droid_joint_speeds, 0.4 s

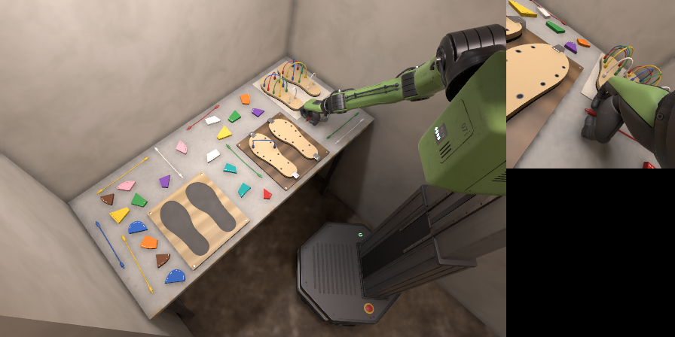R joints -18 34 62 -19 63, 286 -511 -3, 3 1 -100, 72 -70 2, 10, tips 18 30 106, 18 65 108, 6 44 74, -10 40 66. Torso joints 922. Base. Camera 489 374 1105, 2 -49 -87, -100 -6 1

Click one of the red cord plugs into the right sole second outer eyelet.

[0.03, -0.02, -0.07, 0.04, -0.02, 0.90, 0.000, 0.000, 0.000, 0.000, 0.000, 0.000, 0.000, 0.000, 0.000, 0.000, 0.000, 0.000, 0.000, 0.000, 0.000, 0.000]
